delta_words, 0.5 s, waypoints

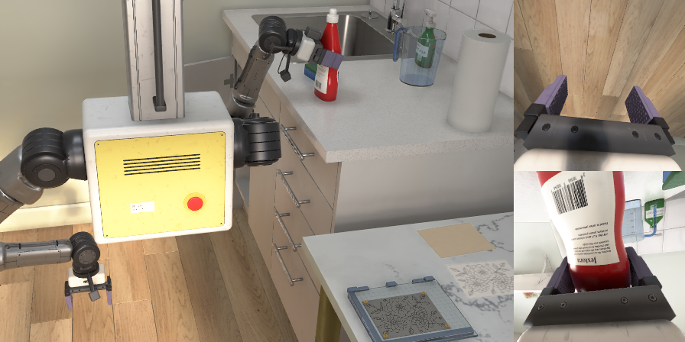R 220 548 1609, 94 32 11, -11 0 99, 76. L -421 1193 1363, 0 100 0, -97 0 -24, 94. Base. Camera 1408, 2 49 87, 100 -4 0

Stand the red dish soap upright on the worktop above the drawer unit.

R left 4 away 1 tipaway 0 open 18 L right 0 B500500500
